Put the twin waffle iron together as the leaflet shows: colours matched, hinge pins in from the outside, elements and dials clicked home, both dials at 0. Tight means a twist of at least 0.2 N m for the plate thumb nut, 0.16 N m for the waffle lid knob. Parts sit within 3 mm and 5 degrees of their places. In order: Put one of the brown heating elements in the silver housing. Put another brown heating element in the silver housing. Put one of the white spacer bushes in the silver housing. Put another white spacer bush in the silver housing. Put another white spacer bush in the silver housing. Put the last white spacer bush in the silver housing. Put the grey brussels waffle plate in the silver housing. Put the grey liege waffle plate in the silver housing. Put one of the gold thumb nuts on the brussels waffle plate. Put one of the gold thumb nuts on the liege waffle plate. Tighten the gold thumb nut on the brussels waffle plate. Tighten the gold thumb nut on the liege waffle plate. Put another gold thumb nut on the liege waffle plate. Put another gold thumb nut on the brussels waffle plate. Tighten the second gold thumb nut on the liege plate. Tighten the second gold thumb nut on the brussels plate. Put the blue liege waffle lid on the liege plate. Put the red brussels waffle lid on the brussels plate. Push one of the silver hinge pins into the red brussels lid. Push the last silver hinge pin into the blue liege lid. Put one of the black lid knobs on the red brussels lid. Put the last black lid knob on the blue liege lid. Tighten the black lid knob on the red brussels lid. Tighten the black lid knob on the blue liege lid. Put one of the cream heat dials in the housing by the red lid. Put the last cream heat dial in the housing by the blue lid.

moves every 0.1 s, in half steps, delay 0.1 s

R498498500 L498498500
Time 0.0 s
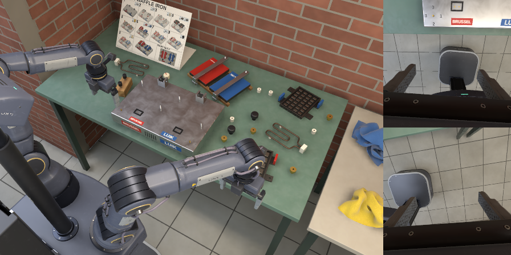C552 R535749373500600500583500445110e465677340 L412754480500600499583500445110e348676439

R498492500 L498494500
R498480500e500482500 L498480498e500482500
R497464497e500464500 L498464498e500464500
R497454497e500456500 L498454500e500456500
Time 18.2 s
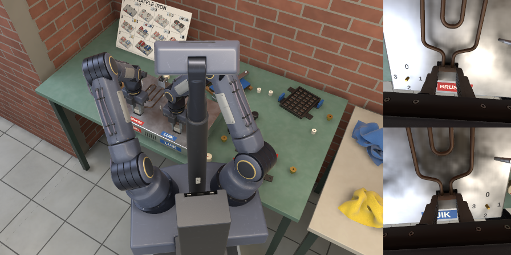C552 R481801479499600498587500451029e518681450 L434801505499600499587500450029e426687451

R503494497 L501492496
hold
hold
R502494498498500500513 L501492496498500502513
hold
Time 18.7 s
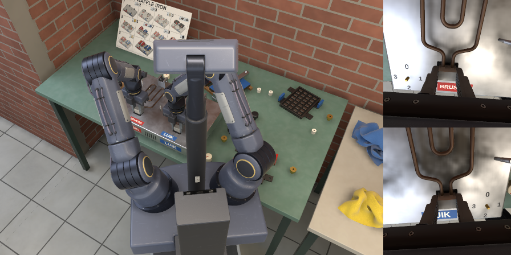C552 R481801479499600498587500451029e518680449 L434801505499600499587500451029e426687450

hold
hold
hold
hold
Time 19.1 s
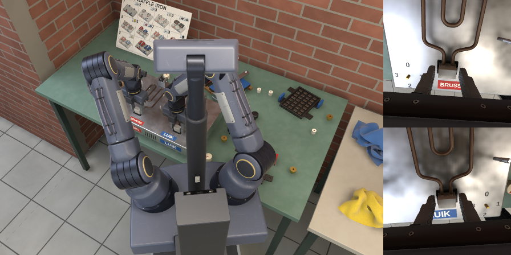C552 R481800479499600498587500451042e519680449 L434800505499600498587500451042e426686450

hold
hold
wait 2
R503456497 L502456498
R506420499 L503418495
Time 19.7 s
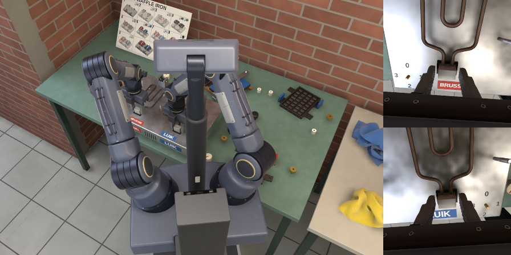C552 R481800479499600497587499451042e520679448 L434800504499600498587500450042e426685448

R530428515 L508420473502494500500
R558468533 L509454447500486500500
R583496550500500500500 L515474421500480500500
R600510560 L519482400500474498500
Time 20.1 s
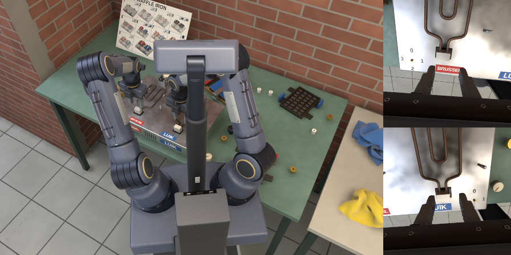C552 R489788484499600497587500451042e531674447 L436785497499600499590500457042e427675436

R607514564 L521488392502472498500
R609518566502500498500 L519490394502474498500
R605518563 L516492415500480500500
R607520564e558522537 L511494439500486500500
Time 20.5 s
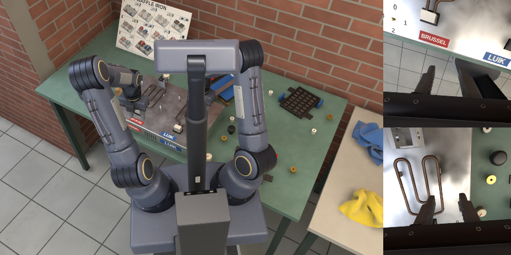C552 R512792498499600498587500451042e542677454 L440783475500600500597500475042e426668420

R607520566 L507498469498492500500
R609520566 L503500488
R607518566
R603518563
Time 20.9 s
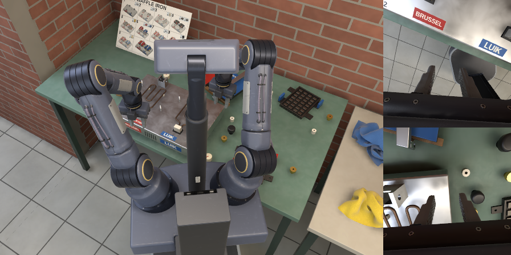C552 R534796513499600498587500451042e554683462 L441783470500600500598500480042e426667418

R607518564502502498500 L500498498
R607518566
R607520564
R607520564
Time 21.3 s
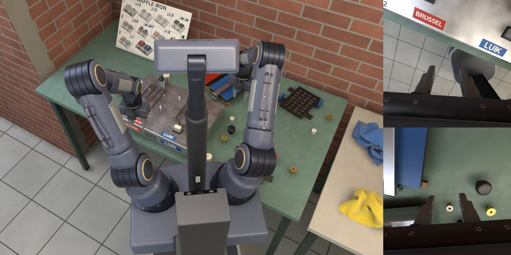C552 R557800527500600499587500451042e564693469 L441783470500600500598500480042e426667418

R603518563
R603520563502500498500
R603526563
R594530559
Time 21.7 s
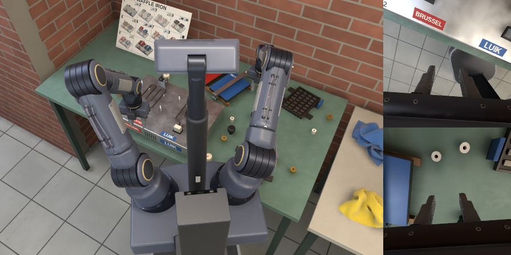C552 R580805541500600499587499451042e573708476 L441783470500600500598500480042e426667418

R574534544
R547532528
R522520513
hold
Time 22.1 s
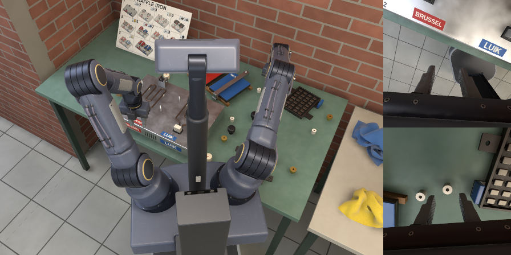C552 R594812550500600499587500451042e577723480 L441783470500600500598500480042e426667418

hold
hold
R498496498502500500500
hold
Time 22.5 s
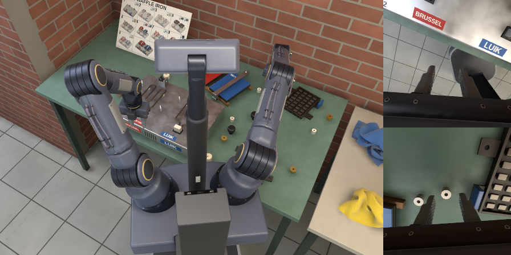C552 R594813550500600499587500451042e577723480 L441783470500600500598500480042e426667418

R500508500
R498526500
R497536497
R498534498
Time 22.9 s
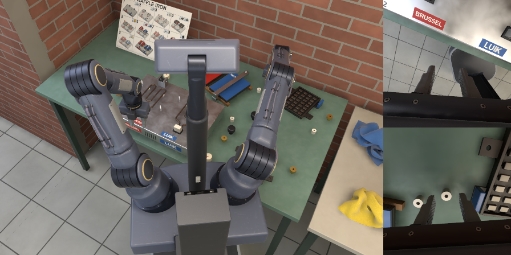C552 R594816551500600500587500451042e577726481 L441783470500600500598500480042e426667418

R498526498
hold
hold
hold
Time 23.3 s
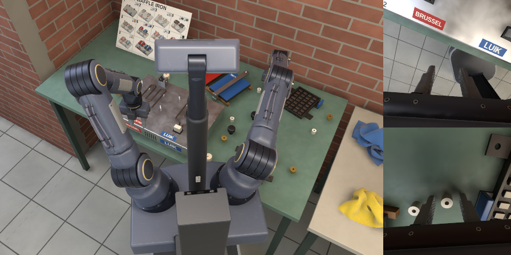C552 R594821551500600500587500451042e577728481 L441783470500600500598500480042e426667418

R500498498500500500460
R500498498500500500460
R498498498500500500460
hold
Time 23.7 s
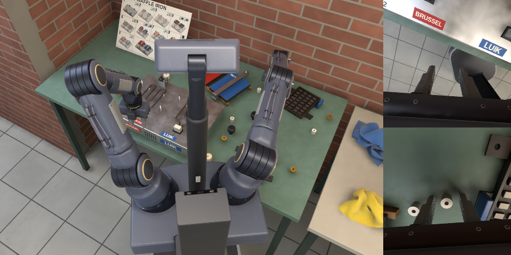C552 R594821551500600500587500451034e577729481 L441783470500600500598500480042e426667418

R498498498502500498466
hold
R500498498500500500500
hold
